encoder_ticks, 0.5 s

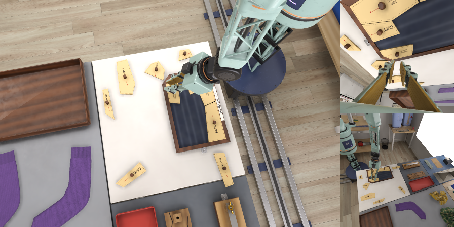R joints -9 62 121 59 -33 6, 736 -48 74, 29 -42 -86, 83 56 1, 21. Torso joints 347. Base. Camera 1005 242 1033, -19 -20 -96, -77 64 2
1946,2758,3424,2724,1676,2120,21,347,0,0,2048

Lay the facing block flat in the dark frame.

1992,2775,3228,3137,1703,1772,30,347,0,0,2048
